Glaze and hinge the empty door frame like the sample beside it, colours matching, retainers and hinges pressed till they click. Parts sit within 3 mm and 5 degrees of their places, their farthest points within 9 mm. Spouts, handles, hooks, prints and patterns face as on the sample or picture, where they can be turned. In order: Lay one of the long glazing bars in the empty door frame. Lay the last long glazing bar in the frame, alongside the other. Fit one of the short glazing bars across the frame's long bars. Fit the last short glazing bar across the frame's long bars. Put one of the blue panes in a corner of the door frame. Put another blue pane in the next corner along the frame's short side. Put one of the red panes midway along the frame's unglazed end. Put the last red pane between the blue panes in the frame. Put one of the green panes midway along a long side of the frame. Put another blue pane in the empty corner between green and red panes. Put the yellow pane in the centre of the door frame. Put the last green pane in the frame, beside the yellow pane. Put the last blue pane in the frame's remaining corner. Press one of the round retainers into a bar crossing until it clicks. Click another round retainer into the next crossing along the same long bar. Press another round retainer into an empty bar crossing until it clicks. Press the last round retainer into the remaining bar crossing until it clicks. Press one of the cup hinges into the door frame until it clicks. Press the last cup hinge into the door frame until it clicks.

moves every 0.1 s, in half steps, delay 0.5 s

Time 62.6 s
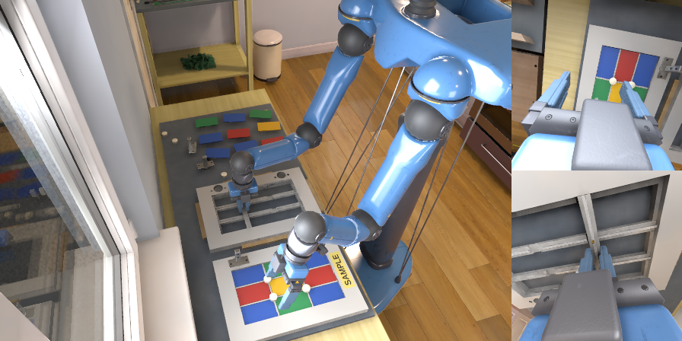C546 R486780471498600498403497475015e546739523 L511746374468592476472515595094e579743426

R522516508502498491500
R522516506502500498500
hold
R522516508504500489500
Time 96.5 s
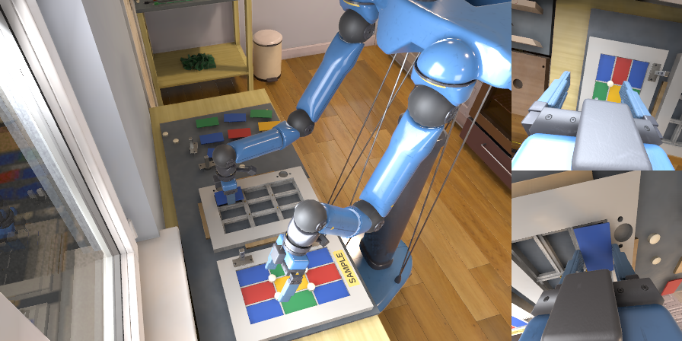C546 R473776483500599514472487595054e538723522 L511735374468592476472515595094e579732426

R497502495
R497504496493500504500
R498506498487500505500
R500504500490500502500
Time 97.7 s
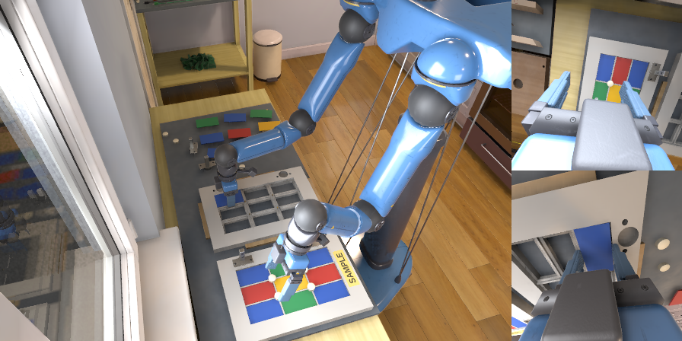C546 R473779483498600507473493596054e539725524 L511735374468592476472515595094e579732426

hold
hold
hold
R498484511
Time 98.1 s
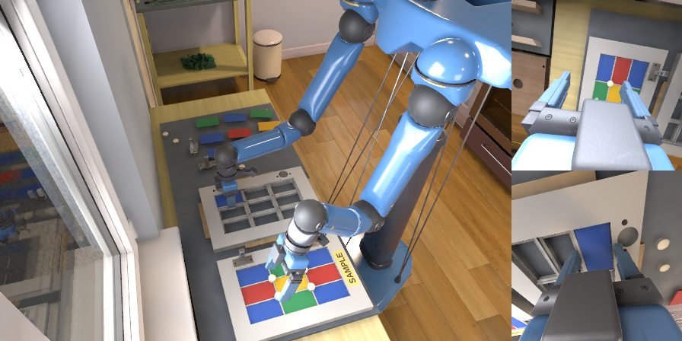C546 R473779483498600507473493596062e539725524 L511735374468592476472515595094e579732426

R495470527500502498506
R486468564498506498500
R479472598498510500500
R477478617496512501500
R475484619496516499500
R475486619496518499500
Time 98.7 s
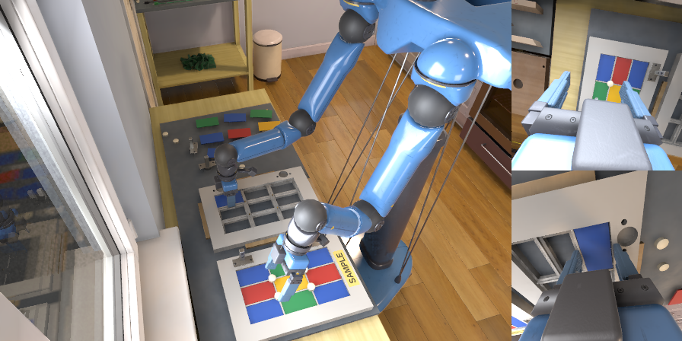C546 R472778483498600507472493596060e539725525 L511735374468592476472515595094e579732426

R475484619498518500500
R477486619498518498500
R476488615498516498500
R481498598498512500500
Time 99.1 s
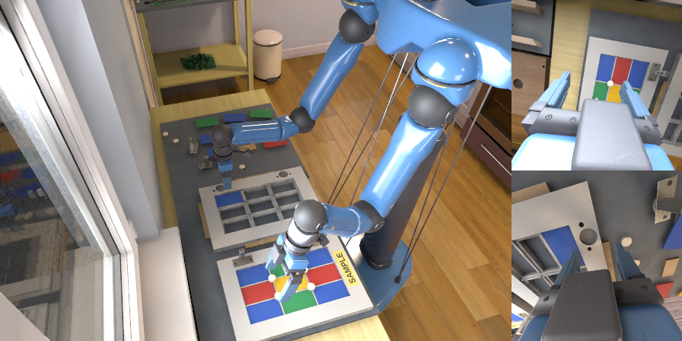C546 R469772499498600505478494597066e540728533 L511735374468592476472515595094e579732426

R486510574498508500500
R492516540500504500500
R495514515
R498508502
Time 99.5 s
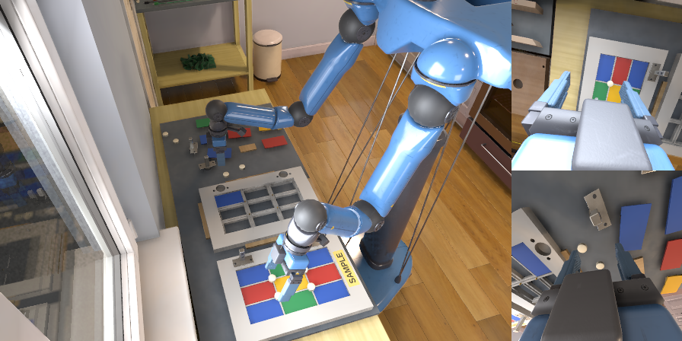C546 R464769526499600502491498600066e539729544 L511735374468592476472515595094e579732426

hold
hold
hold
R500512500
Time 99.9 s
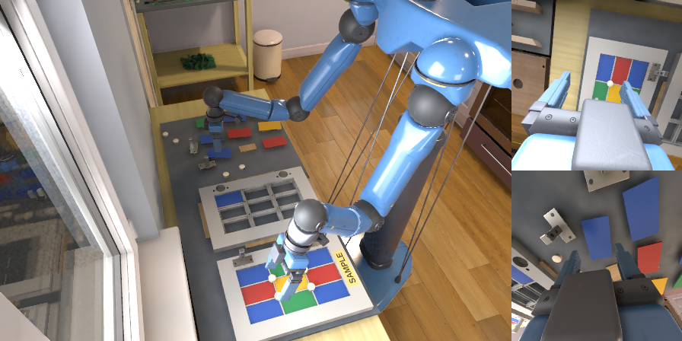C546 R460770545500600499499501600066e537729550 L511735374468592476472515595094e579732426

R500526500
R502538500
R502542502500502500500
R500534502
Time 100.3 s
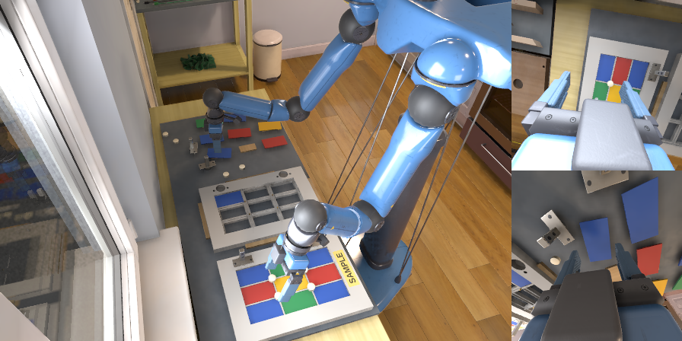C546 R459771546500600500499500600066e538729550 L511735374468592476472515595094e579732426

R500520500
R500508500
hold
hold
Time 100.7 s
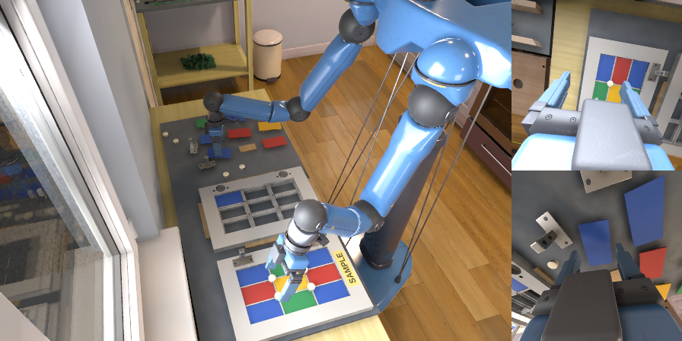C546 R459776546500600500499500600066e538729550 L511735374468592476472515595094e579732426

R500498500500500500460
R500500500500500500460
R500500500500500500460
hold
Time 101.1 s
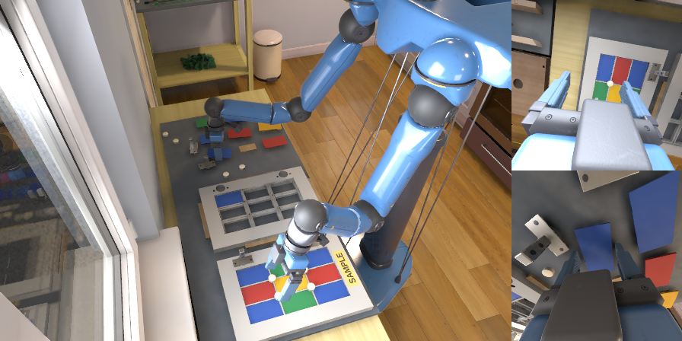C546 R460781546500600500500500600066e539730550 L511735374468592476472515595094e579732426

R500498500500500500460
R500498500500500500490
R500498500500500500490
R502500500500500500490
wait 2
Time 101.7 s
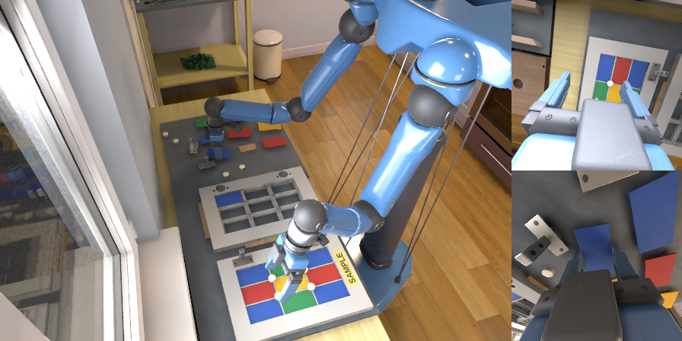C546 R459781546500600500500500600055e539730550 L511735374468592476472515595094e579732426

R500498500
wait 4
R500498500
hold
hold
R500480500
R500456498500500502500
R500428492500498508500
R502412481498496511500
R510432449495494507500
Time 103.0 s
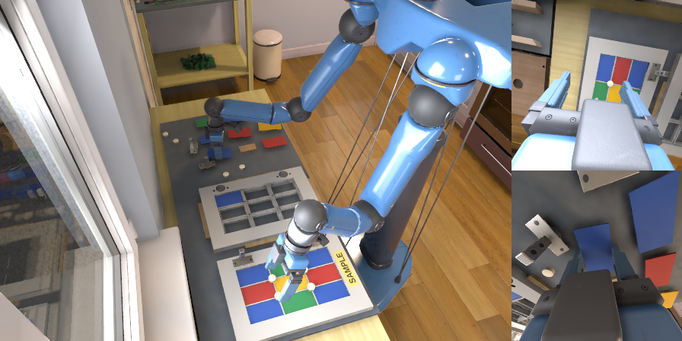C546 R459781546500600500500500600055e539730550 L511735374468592476472515595094e579732426

R520464414494492501500
R526492395495492497500
R526506385495490495500
R529512382495488493500
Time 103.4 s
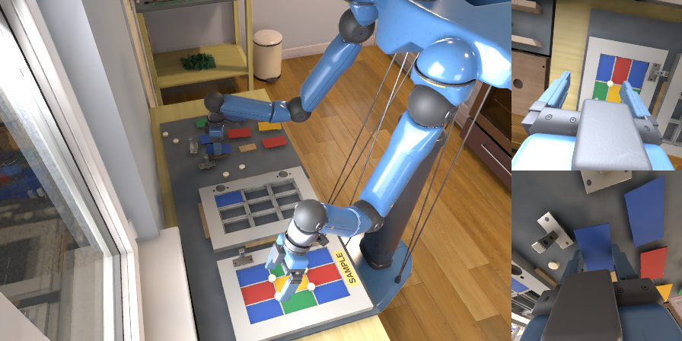C546 R459772545497600500499500600055e539730550 L511735374468592476472515595094e579732426

R530512384495488493500
R530512384496490493500
R530510384496490491500
R530510384496488493500
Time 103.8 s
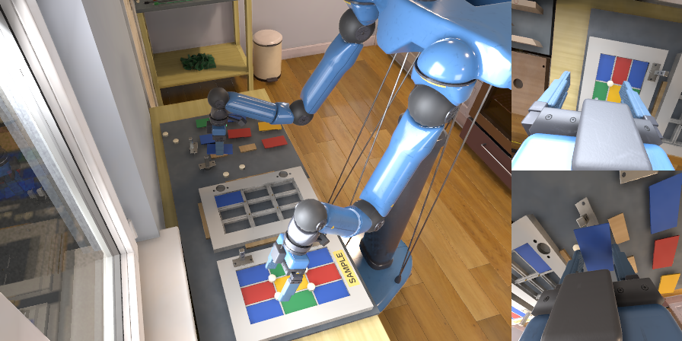C546 R463763529495600497494503600055e540730545 L511735374468592476472515595094e579732426

R528510384495488495500
R528510384493490497500
R528512384494492499500
R526514387496492499500
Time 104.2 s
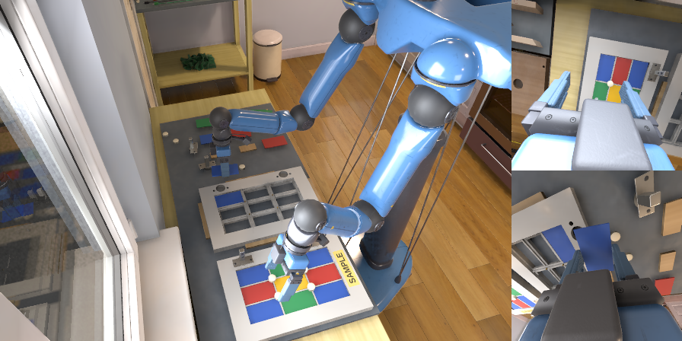C546 R469766503501600494486506599055e540729536 L511735374468592476472515595094e579732426

R524516395496492499500
R516524427
R509528462
R502518487
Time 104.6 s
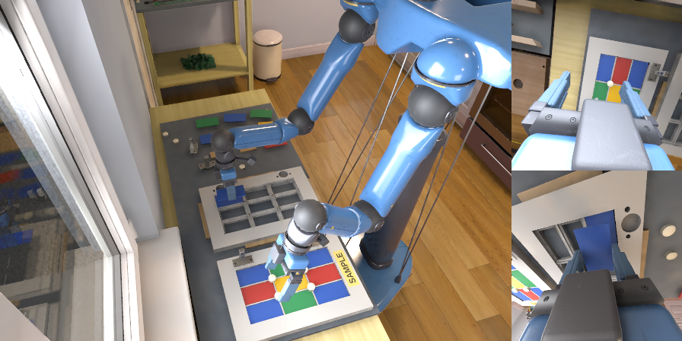C546 R475768480506599492479509597055e538725525 L511735374468592476472515595094e579732426

R500504498498500500500
hold
hold
R500508502
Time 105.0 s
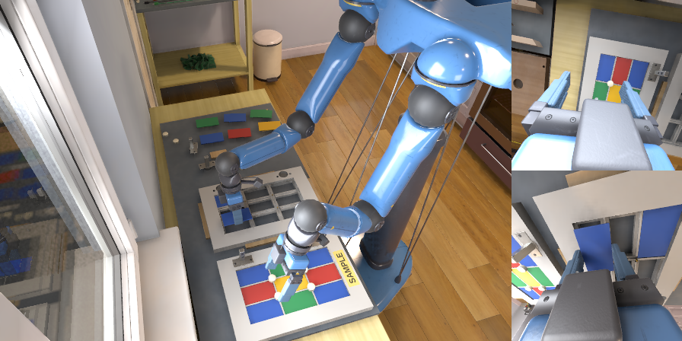C546 R481773455507599489473512596055e537719514 L511735374468592476472515595094e579732426

R500516502
R500516502498500500500
R500508502
R498504502
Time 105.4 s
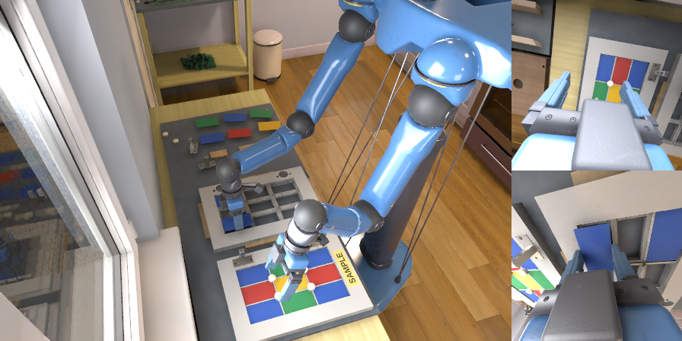C546 R481775453507599488473513595055e537718513 L511735374468592476472515595094e579732426

R495500503502500502500
R495502503507500507500
R498504500510500510500
R500502500507500507500
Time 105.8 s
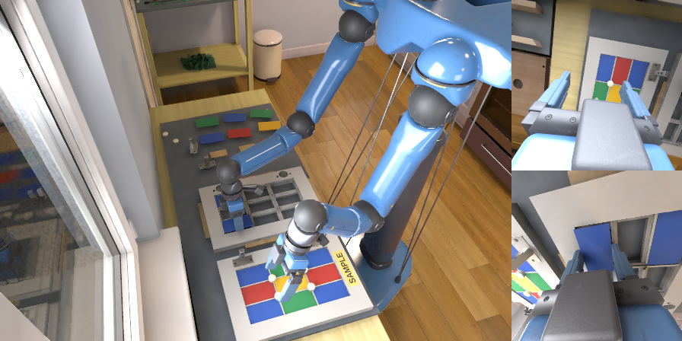C546 R481778453507599488473514595055e537719514 L511735374468592476472515595094e579732426

hold
hold
R500500500500500500510
R500500500500500500506
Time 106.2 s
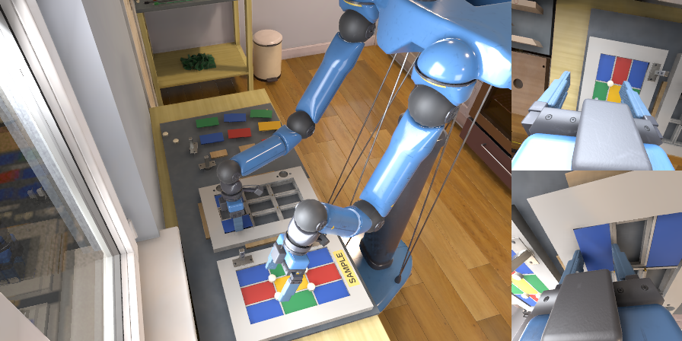C546 R481778454505599490473511596055e537719513 L511735374468592476472515595094e579732426

hold
hold
hold
hold
hold
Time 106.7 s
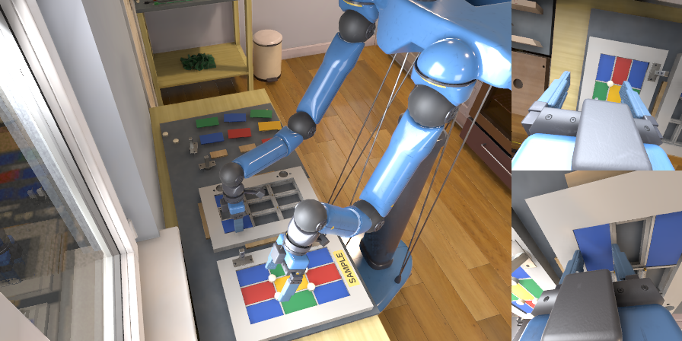C546 R481779454502600493473507596055e538719513 L511735374468592476472515595094e579732426

hold
R500484512500500500510
R500468533
R500470569502502500500
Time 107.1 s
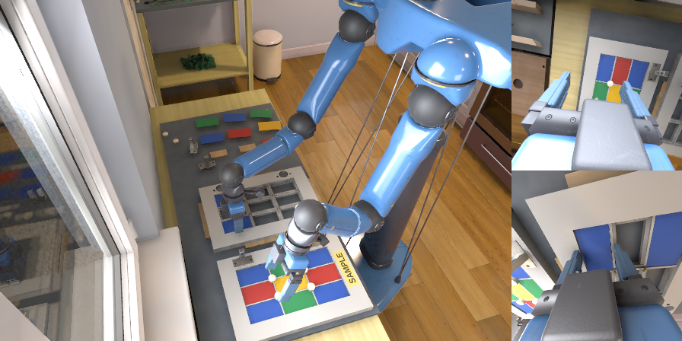C546 R481779454502600493473507596060e538719513 L511735374468592476472515595094e579732426

R501480606
R500486624502502502500
R499490629502504502500
R497494629502506502500
R497494629504506501500
